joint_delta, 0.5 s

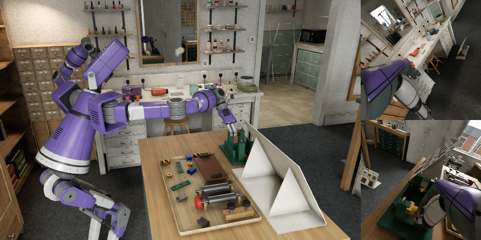R joints 122 52 -91 51 52 -101 125, 571 -578 962, 21 -15 -97, -58 -81 0, 27, tips 15 31 124, 15 64 125, 4 82 118, -12 74 111. L joints 148 78 -64 112 85 -114 47, 402 381 1205, 0 0 -100, -94 -34 0, 96, tips 15 12 123, 21 -106 124, 4 -106 125, -13 -107 122. Torso joints 373. Base. Camera -596 -1277 1580, 68 63 -37, 68 -74 -2

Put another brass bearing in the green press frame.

R484501503501500510509485t506539480i509457475m500500500r500500500 B500500500
